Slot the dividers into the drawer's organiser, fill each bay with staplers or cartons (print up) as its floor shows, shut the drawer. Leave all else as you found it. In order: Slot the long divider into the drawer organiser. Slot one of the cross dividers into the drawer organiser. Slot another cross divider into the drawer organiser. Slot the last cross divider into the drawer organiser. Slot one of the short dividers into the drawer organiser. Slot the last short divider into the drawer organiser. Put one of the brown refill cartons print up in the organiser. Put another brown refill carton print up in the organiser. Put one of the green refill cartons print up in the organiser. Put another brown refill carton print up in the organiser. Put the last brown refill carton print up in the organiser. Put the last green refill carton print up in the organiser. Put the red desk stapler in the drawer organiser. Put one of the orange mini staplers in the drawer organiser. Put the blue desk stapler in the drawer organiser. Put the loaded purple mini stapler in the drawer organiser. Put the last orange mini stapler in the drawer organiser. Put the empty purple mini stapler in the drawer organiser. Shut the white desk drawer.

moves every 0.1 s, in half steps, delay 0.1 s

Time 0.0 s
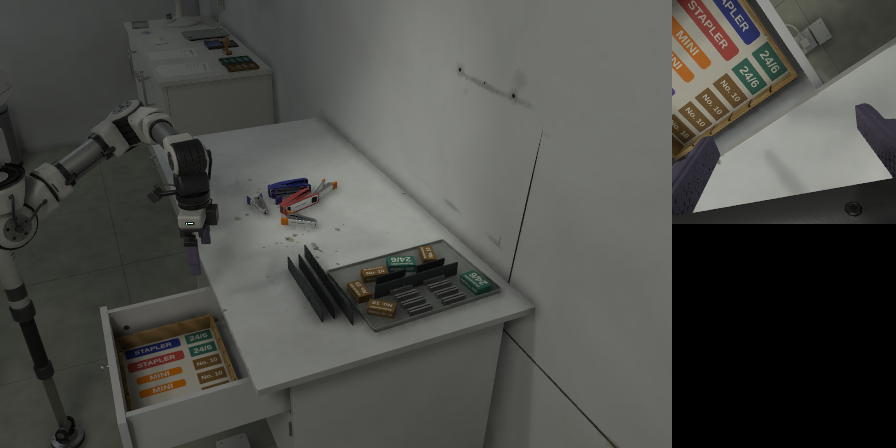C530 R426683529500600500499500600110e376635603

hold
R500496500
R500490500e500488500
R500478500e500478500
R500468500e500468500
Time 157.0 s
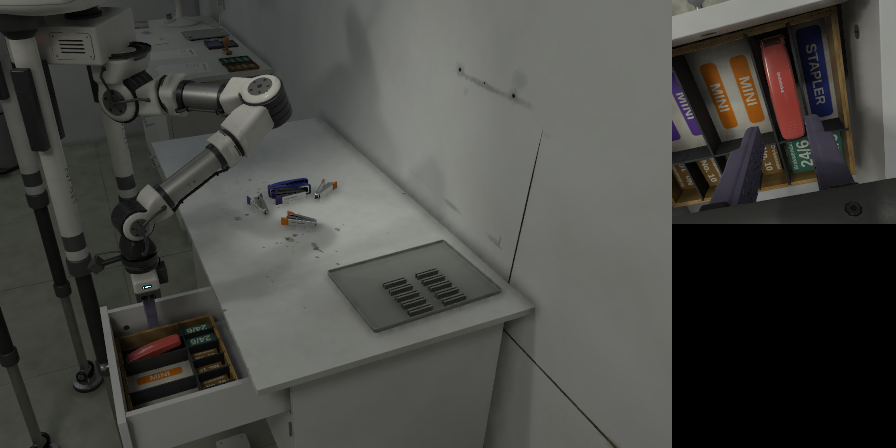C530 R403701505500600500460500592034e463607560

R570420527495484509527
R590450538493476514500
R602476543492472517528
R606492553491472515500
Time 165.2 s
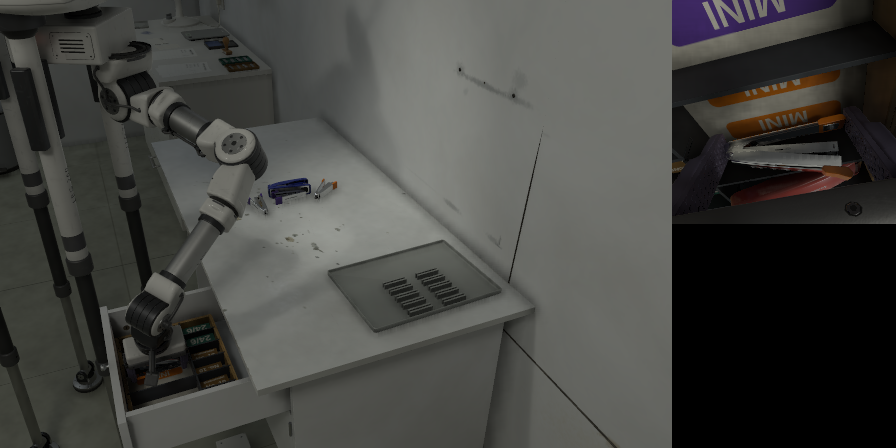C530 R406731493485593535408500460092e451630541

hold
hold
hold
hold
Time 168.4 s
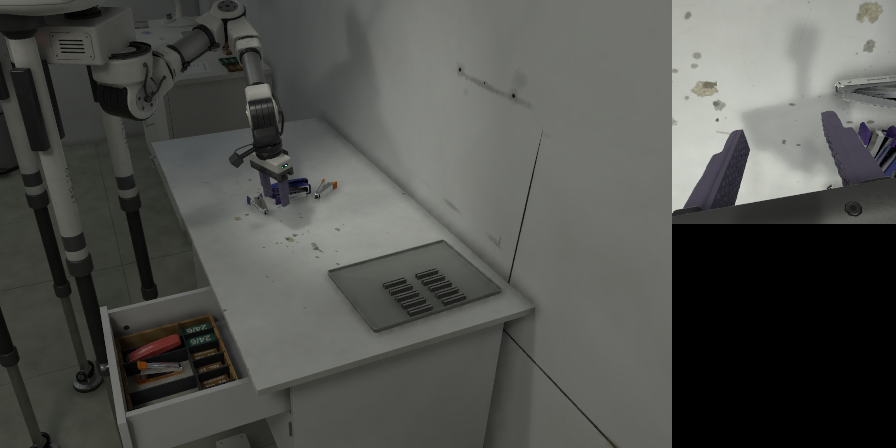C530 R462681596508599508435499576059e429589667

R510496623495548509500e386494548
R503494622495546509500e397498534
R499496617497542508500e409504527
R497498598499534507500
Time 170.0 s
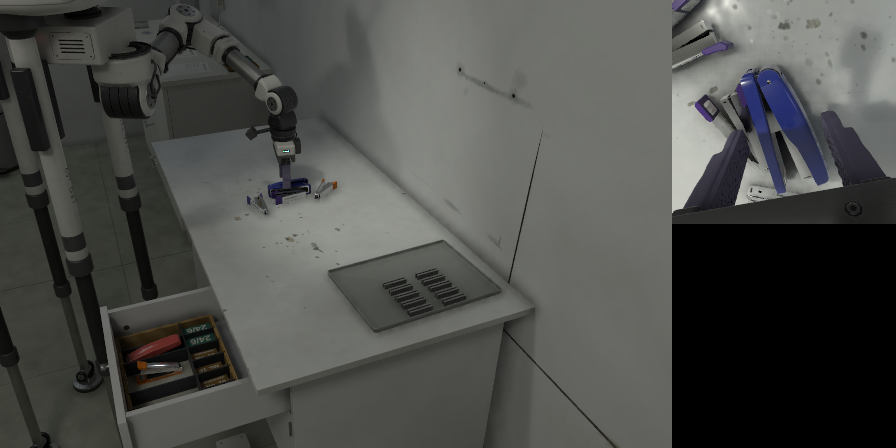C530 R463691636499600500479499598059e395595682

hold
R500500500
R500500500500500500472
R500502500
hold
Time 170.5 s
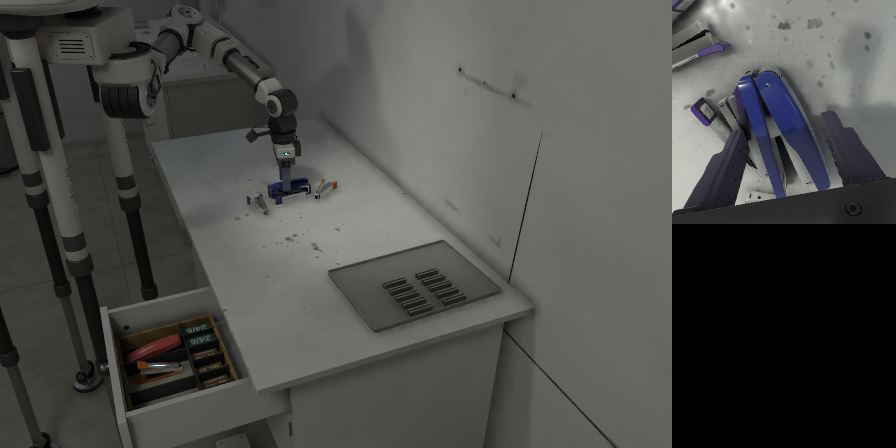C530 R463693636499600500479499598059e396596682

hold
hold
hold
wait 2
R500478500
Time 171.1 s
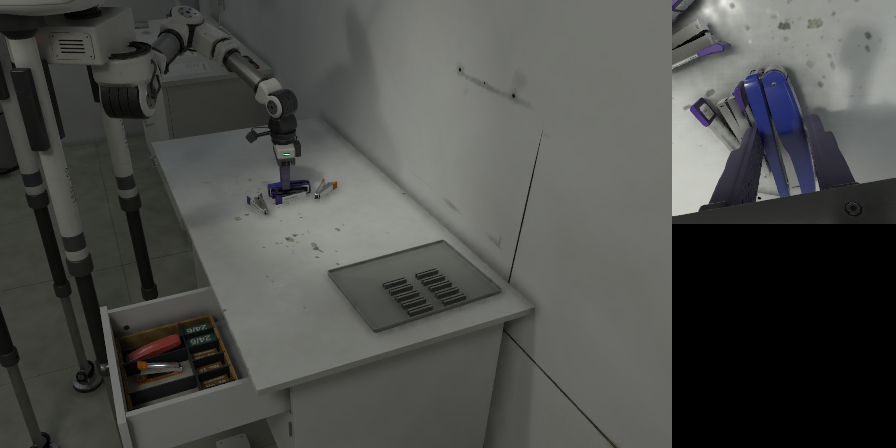C530 R463693636499600500479499598035e396596682

R499456494
R496446462507492506500
R491450429515484513500
R490468403524476520500e618490461
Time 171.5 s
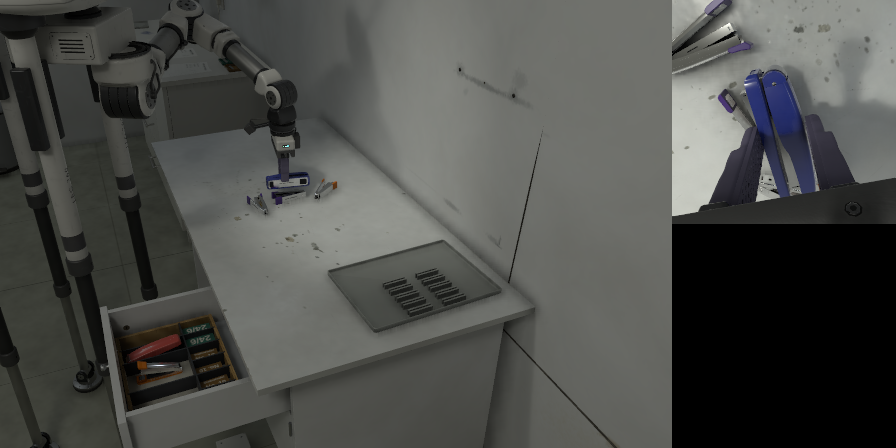C530 R462684631497600504475495597035e397591681

R486488390530470526500e652514443
R484498384532468527500e665518419
R483500382531470525500e656514399
R485500381529470524500
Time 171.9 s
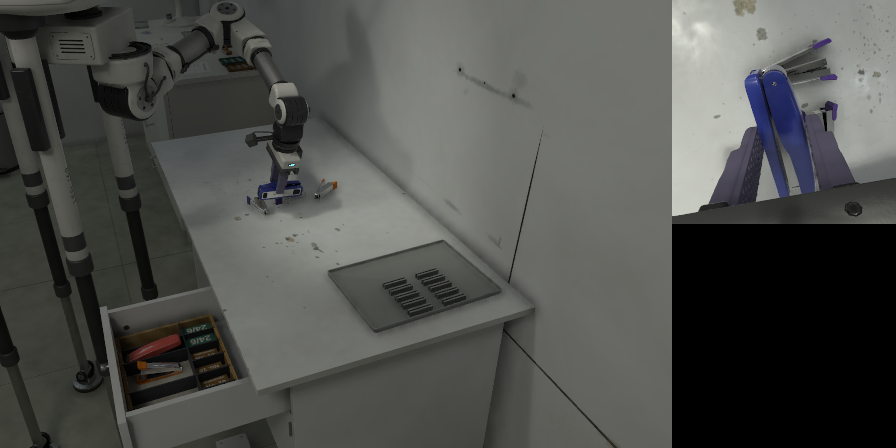C530 R459681607475594523459469585035e427591668

R483500382529470524500
R482500380529472524500e605524370
R483500378529472524500e589522364
R483498378528470522500e571532368
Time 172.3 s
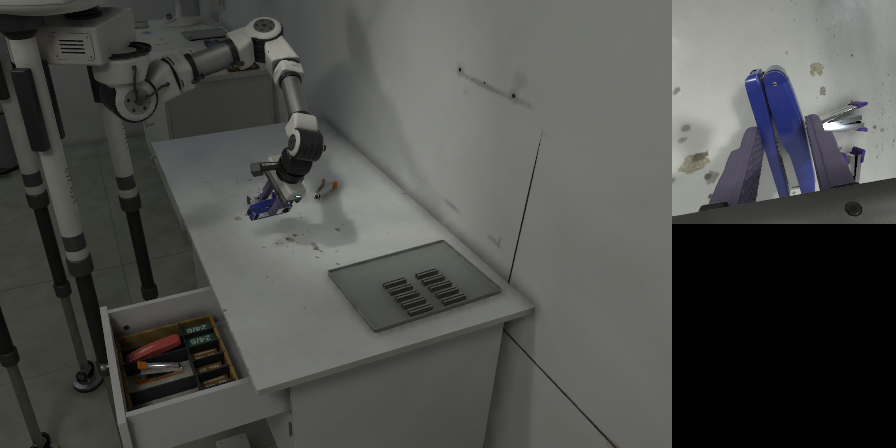C530 R456681581453581535450443566035e454596642

R484498380528470522500e556542373
R484498380529470524500
R483500378530470526500
R484508380531468525500
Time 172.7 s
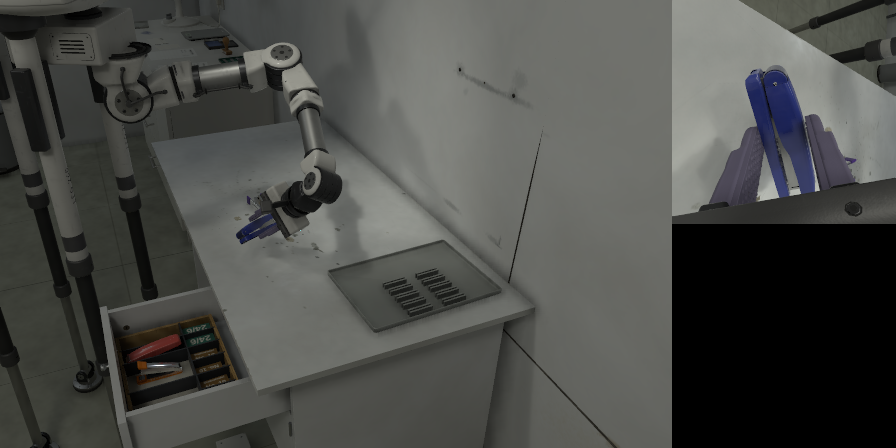C530 R453681555431562537451422539035e468604614

R486516388531468525500
R489530419518480516500
R494540454
R499534483
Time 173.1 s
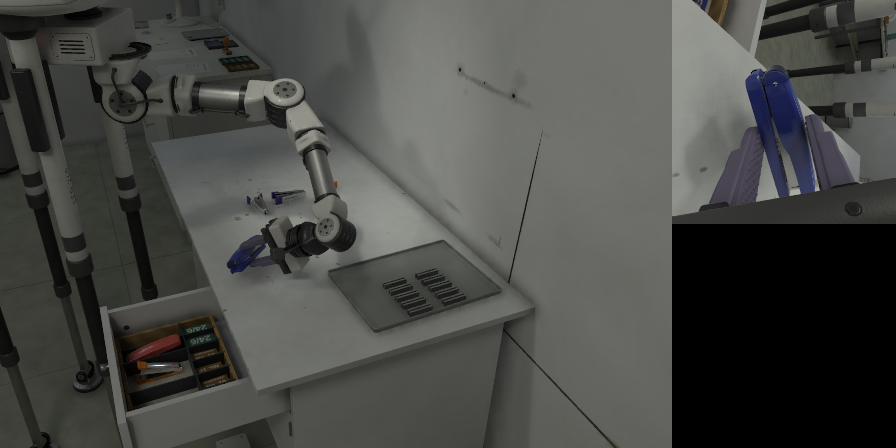C530 R450685534417544533459410516035e470619591

R501522497500500500500
R501514502e499504494
R501512502500500500514
R500508500
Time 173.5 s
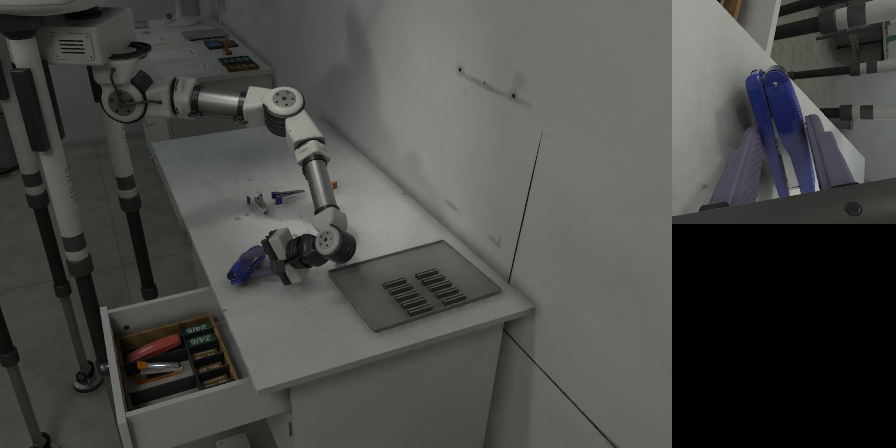C530 R450690533417544533459410516035e470622588

hold
hold
hold
hold
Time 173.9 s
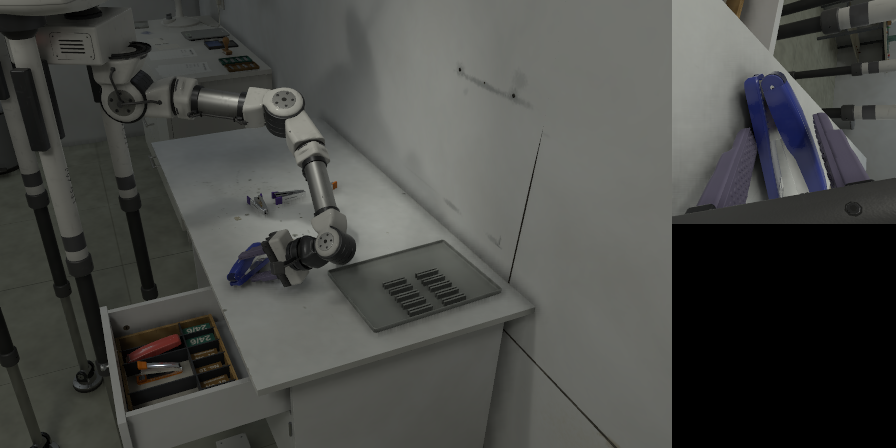C530 R450691533417544533459410516048e470623588

R502500499
R512500497
R521500493499500498500
R524496491497500495500
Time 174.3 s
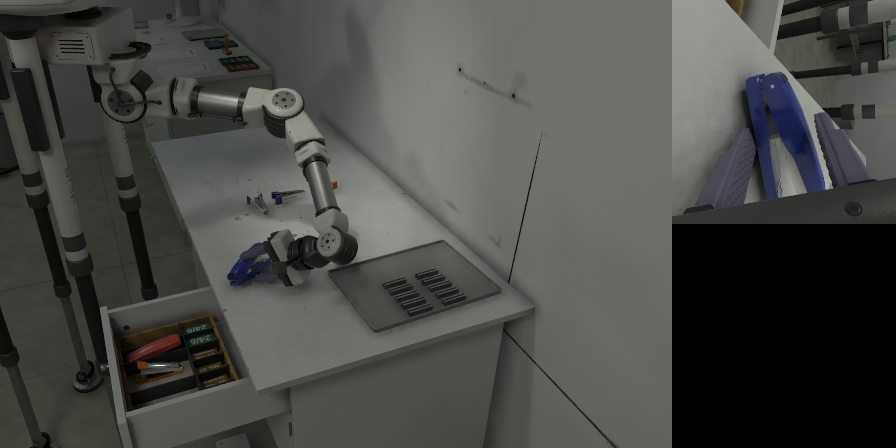C530 R451691532417544533459410516048e470623587

R522488490494500487496
R520472491487500466500
R517458494481500449500
R512460501477500440500
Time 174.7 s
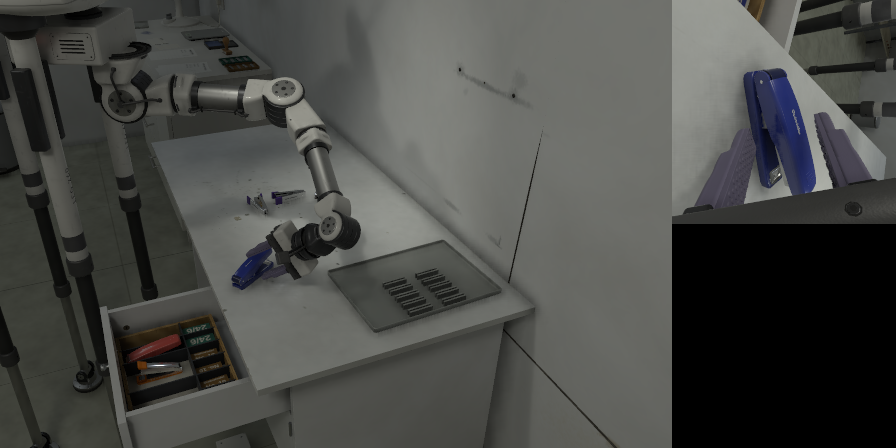C530 R456687530426561529444420522049e470617588

R502472508473500437500e486386570
R495482513472502434500e474386573
R488488517473502431500e472418581
R484490518473500433500e476462586
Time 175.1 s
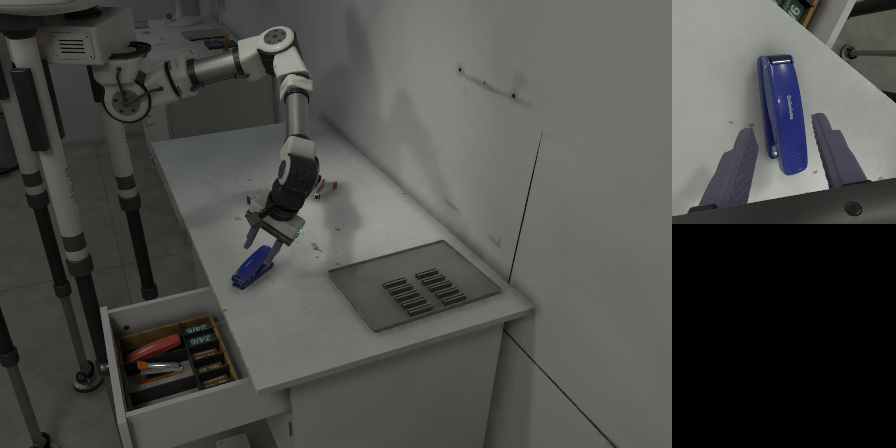C530 R456681533465592515414462534045e467593603

R483490516474500439500e481488577
R489494510482502462500e489498547
hold
hold
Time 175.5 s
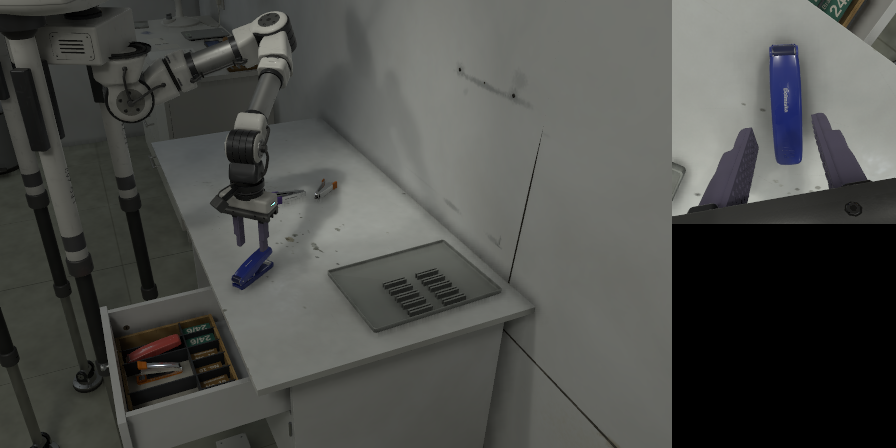C530 R453680535500600500407500538045e463587618

hold
hold
R500498500
R501506502500506500500
R500522504500520500500
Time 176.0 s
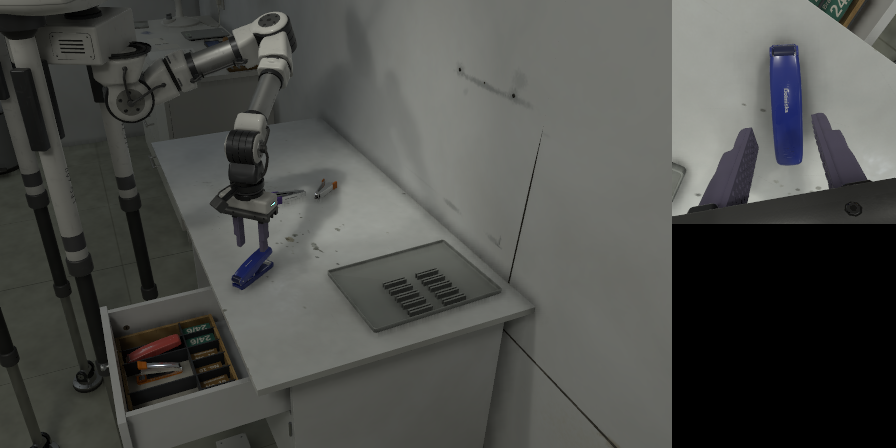C530 R453680535500600501407499538045e463588618

R499532507500526500500
R498532505500522500500
R499530503500514500500
R499528503
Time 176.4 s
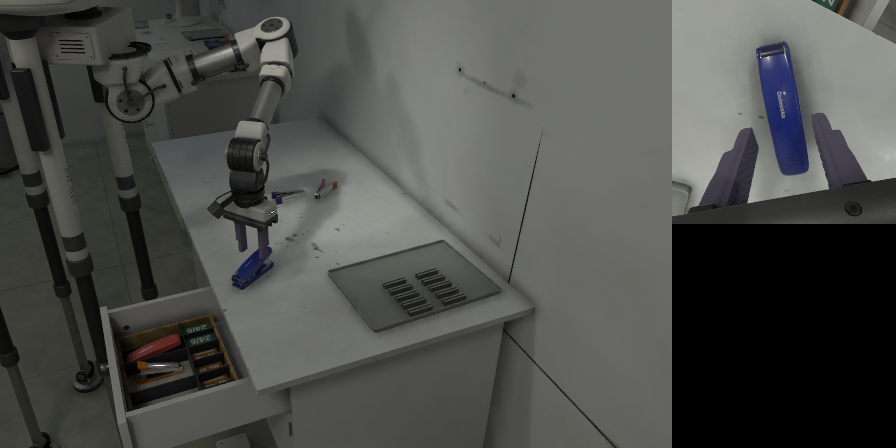C530 R453685536500600500414500551045e464591618

R499520503
R500508500
hold
hold
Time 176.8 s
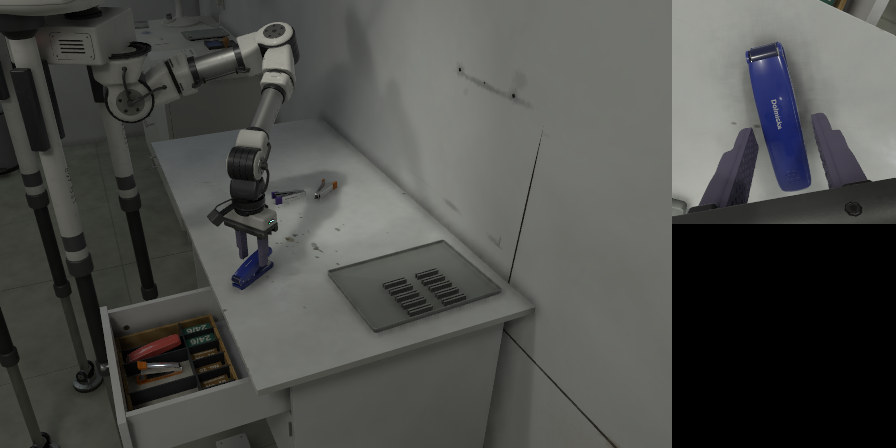C530 R453689537500600501415500553045e465593618

R500500500500500500476
hold
R500502500
hold
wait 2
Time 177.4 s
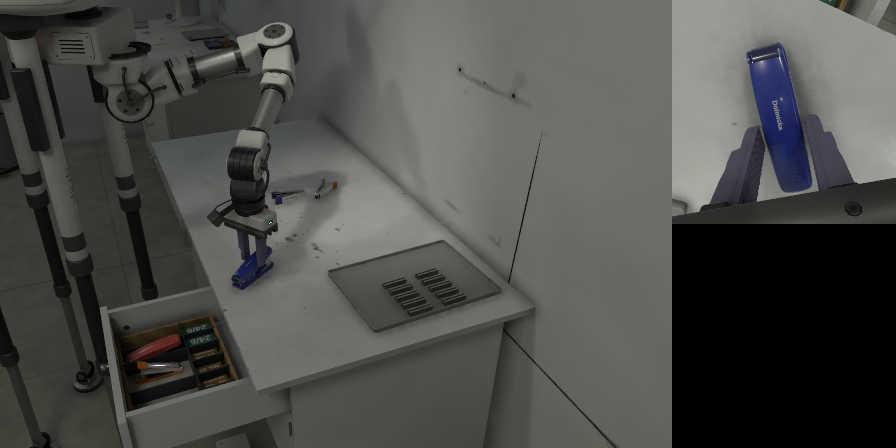C530 R453690537500600501415500553029e465593618

hold
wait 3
R500478500
R495458498
R470450487500506500500
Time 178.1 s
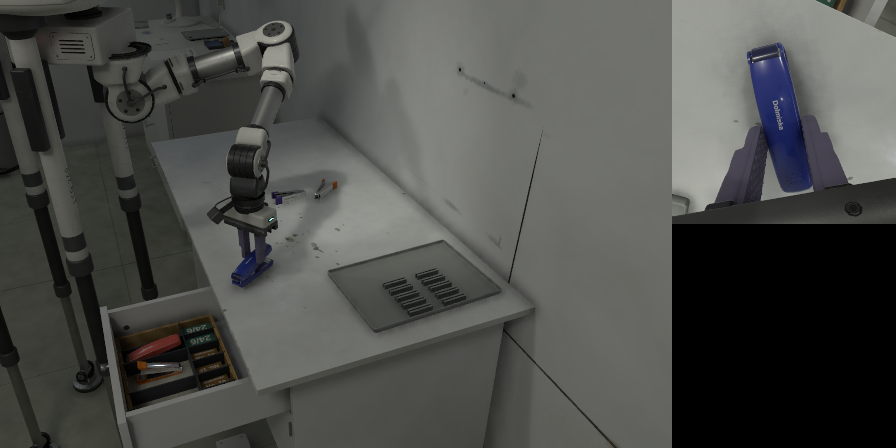C530 R453687537500600500415500553029e464593618

R440452475500516500500
R413470465500526500500
R398488461500534500500
R393500459501536502500
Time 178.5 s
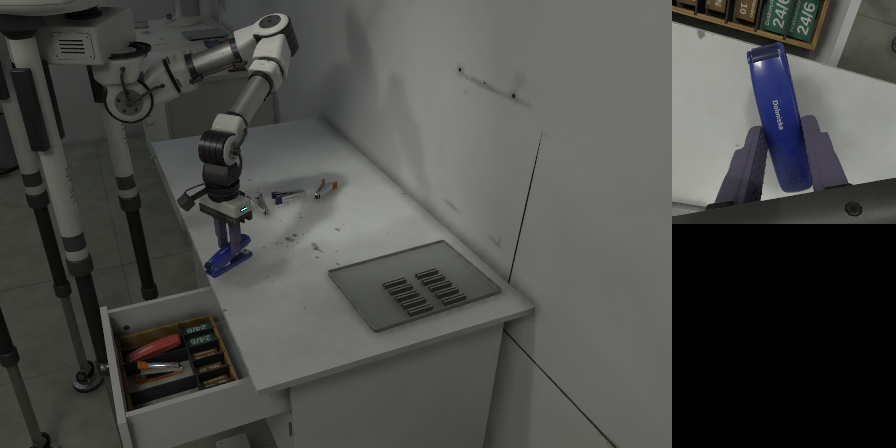C530 R439679531500600501424500565029e464587612

R392504457501534502500
R392508457500534500500
R393514459498534501500
R399532463499534503500
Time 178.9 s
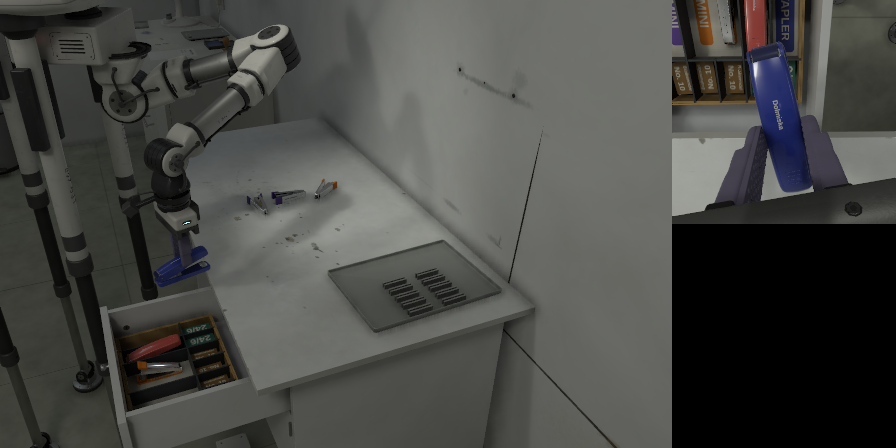C530 R415680522501600501443499582029e466589591

R412554466501532502500
R437580474500520500500
R462598484
R482596495
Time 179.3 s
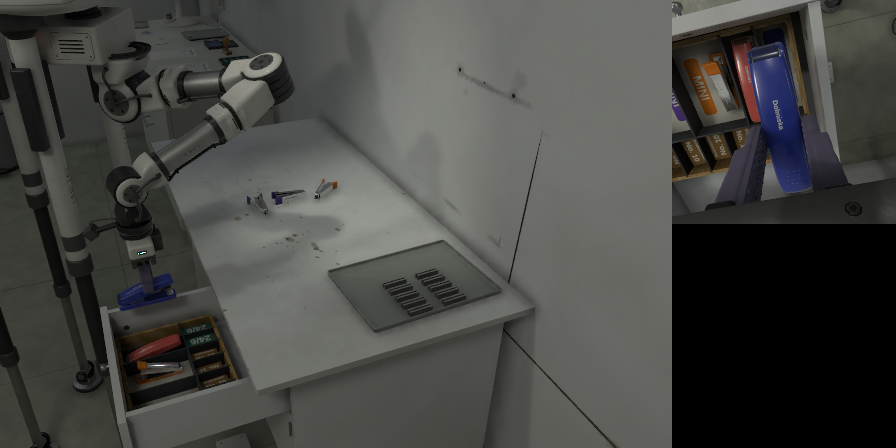C530 R399694515500600501460499592029e464598567

R496584500
R501564502
R500546500
R500524500
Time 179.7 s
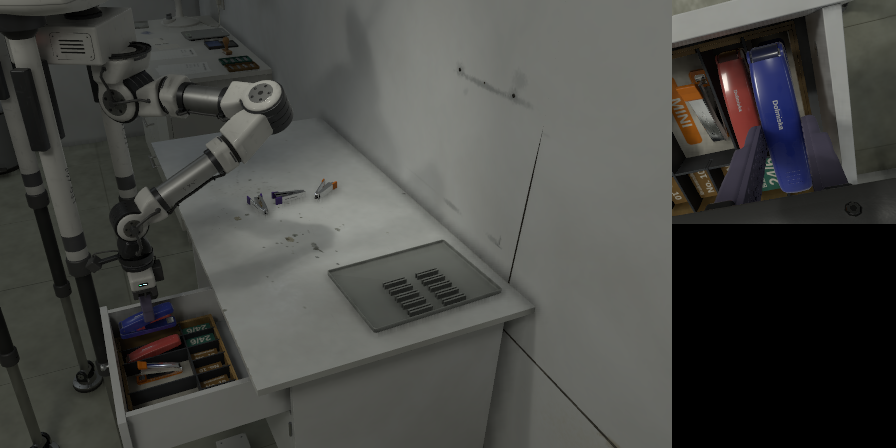C530 R398711515500600501459499591029e463610561

hold
R501500502
hold
hold
R503514501
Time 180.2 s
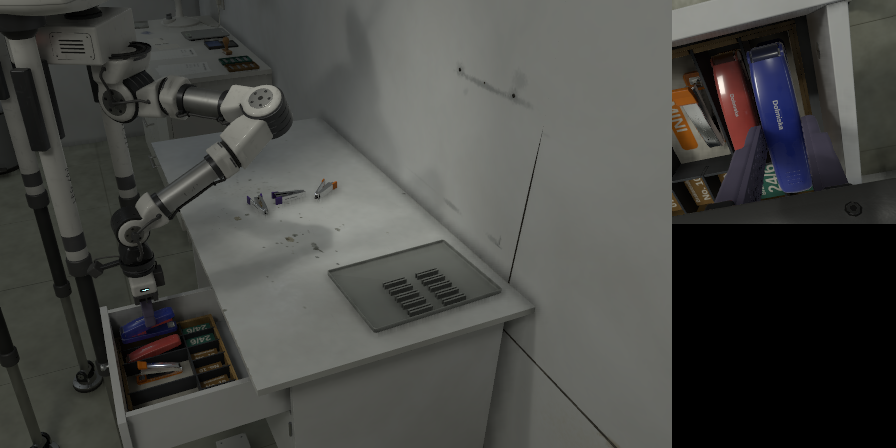C530 R398713515500600501459499591029e463613560

R503528501498502501500
R500536500
R500534500
R500532500
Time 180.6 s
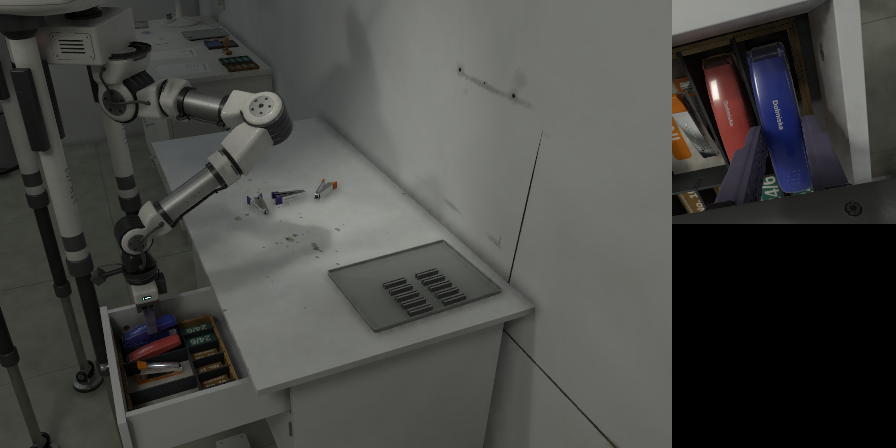C530 R398719515500600500460500592029e463616560

R500530500500500500510
R500520500500500500505
hold
hold
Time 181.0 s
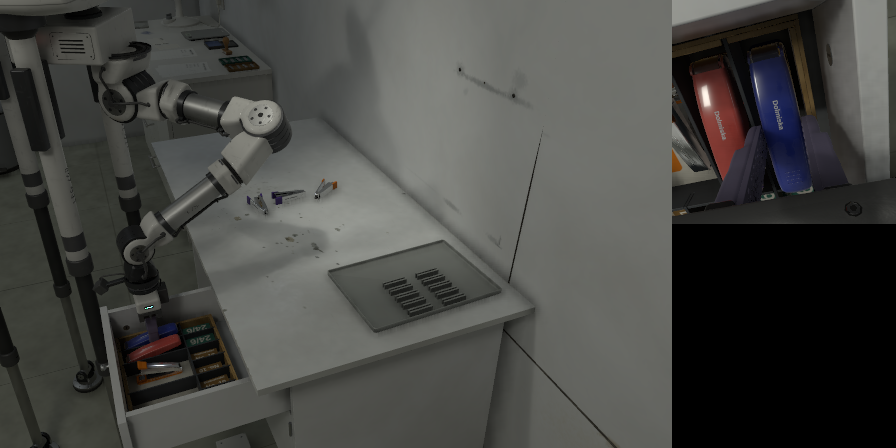C530 R398724515500600500460500592030e463620559

hold
hold
hold
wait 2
R500480500
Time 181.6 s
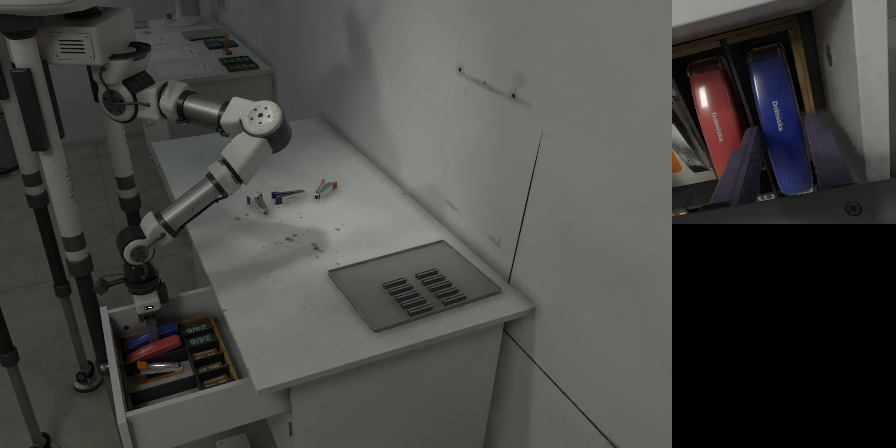C530 R398724515500600500460500592034e463620559

R500456500
R500430500
R502412499
R509394500
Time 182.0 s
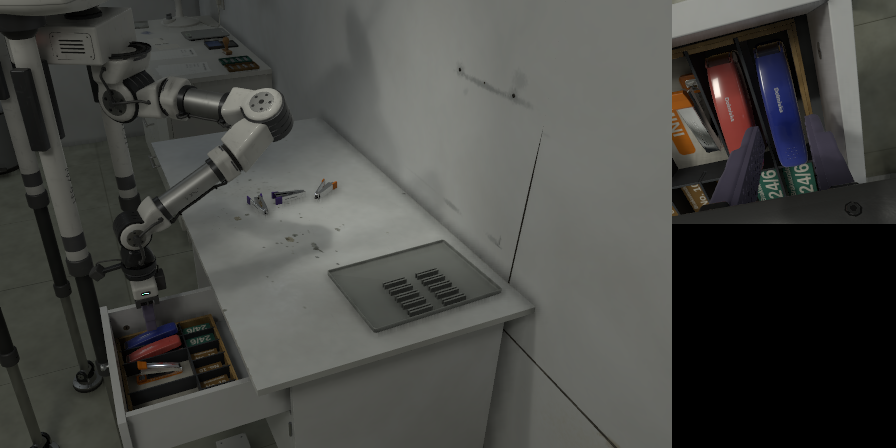C530 R398713515500600500460500592034e463614560

R519388507500498500512
R543400517498498505500
R570420527496496511529
R592450537494494516500
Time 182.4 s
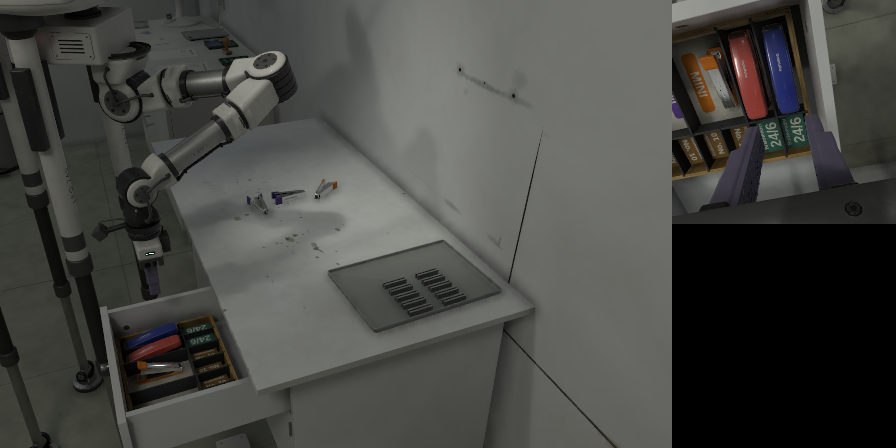C530 R405691518497600499459500591034e466598572

R602476545493494519540
R602492559492494517540
R594498571492494517540
R579498585494494516536
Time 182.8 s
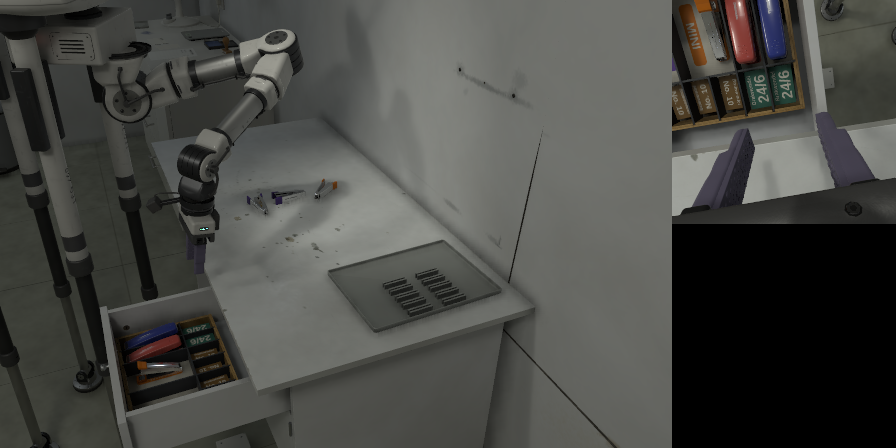C530 R426686529485599493455500589058e467595606

R567498597493496514527
R553500605492496512500
R545500611494496511524
R535498614495496513500
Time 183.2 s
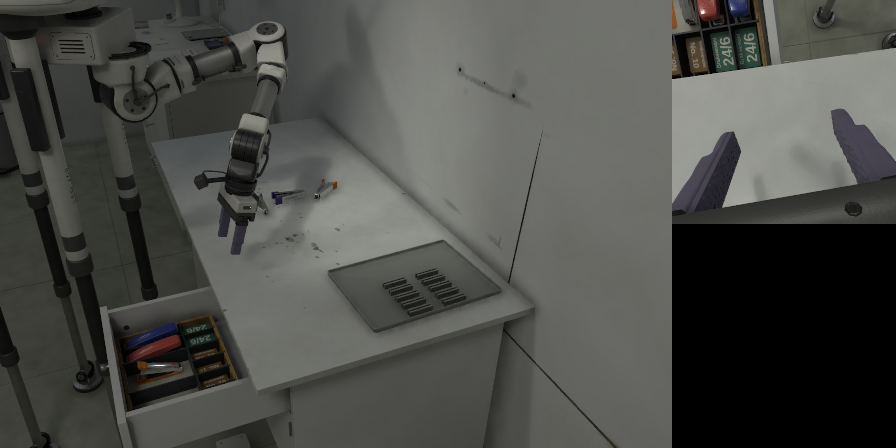C530 R439685550475596486452500588074e457597639

R529498616495496513529
R523498617496496511500
R520498619496496511500
R513498619493494514500
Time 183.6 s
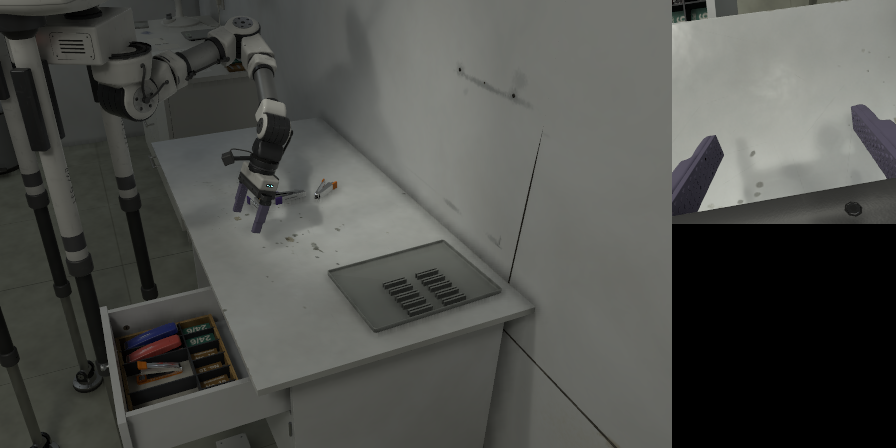C530 R445685575467593482449499586104e437599663

R509498619491494518500
R506496618491494518500
R504496613491494518500
R499498593492496517500
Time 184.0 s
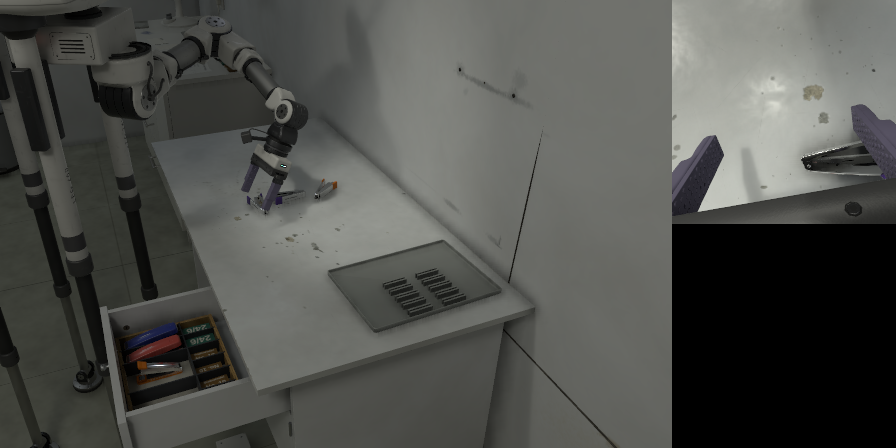C530 R447684601457586473445499584104e416602677

R499498569494498511500
R500500538498498505500
hold
hold
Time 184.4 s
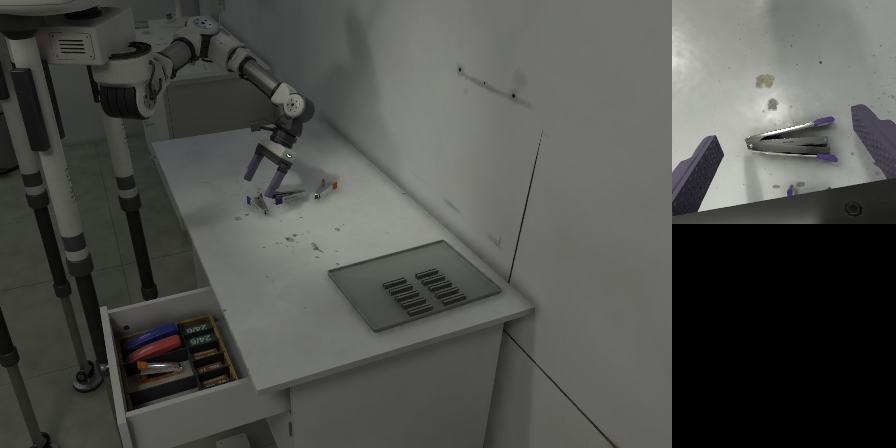C530 R446684613452582468443499582104e406604681

hold
hold
hold
R497516497491500515500
R491534495482500528500
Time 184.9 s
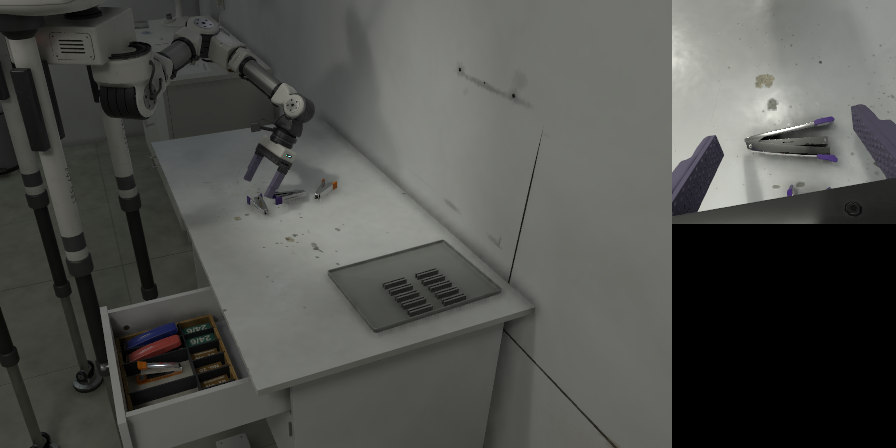C530 R446684613452582469443499582104e406603681

R491542495481500526500
R494542496487500519500
R497536497
R499530498499500503481
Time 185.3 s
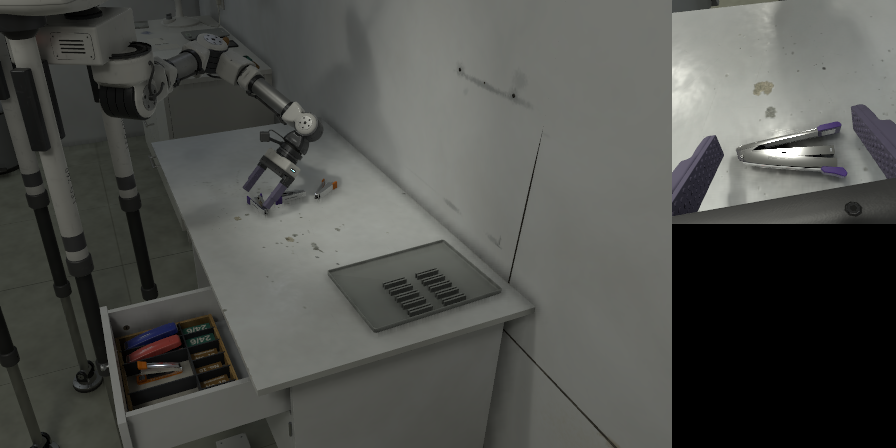C530 R445692612439568459444498583104e411615680

R500518500
R501508502
hold
hold
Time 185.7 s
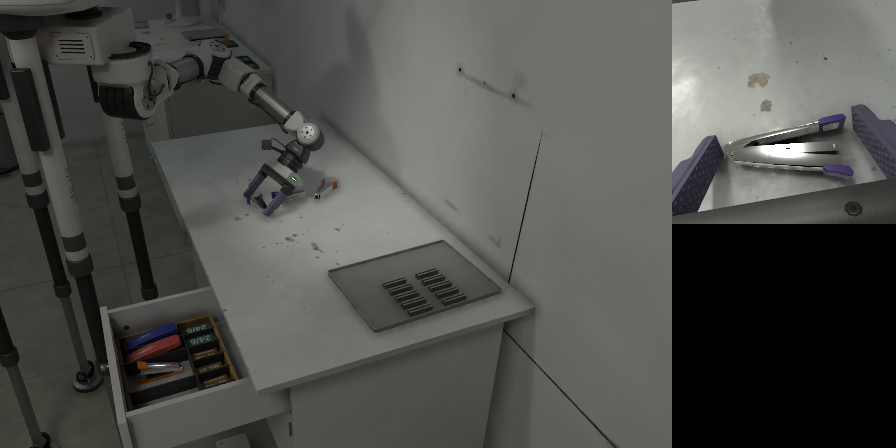C530 R445696612438567459444498583103e412618679

hold
hold
hold
R499476498500500500504
R500454491500502500500
